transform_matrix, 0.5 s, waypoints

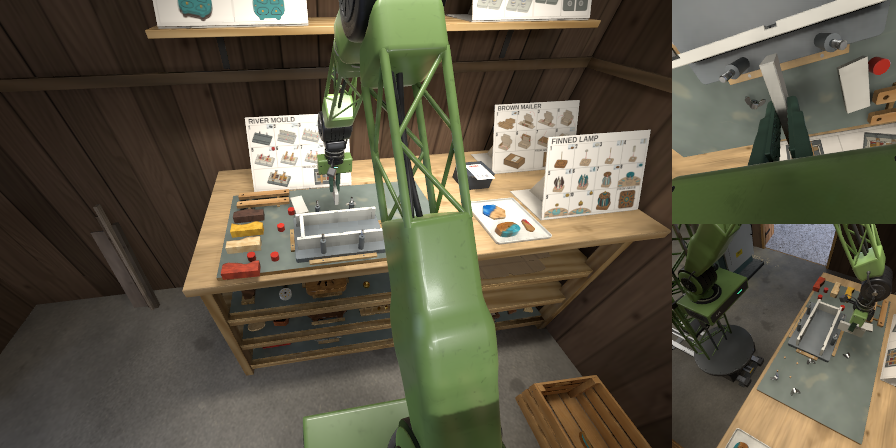R 827 61 956, 1 0 -100, 1 100 0, 11. Base. Camera 23 182 1534, 73 -11 -67, -15 -99 0
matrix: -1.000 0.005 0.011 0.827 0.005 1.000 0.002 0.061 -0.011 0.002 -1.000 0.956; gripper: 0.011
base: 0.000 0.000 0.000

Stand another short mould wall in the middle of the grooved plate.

matrix: -1.000 0.006 0.003 0.697 0.006 1.000 0.002 0.068 -0.003 0.002 -1.000 0.967; gripper: 0.000
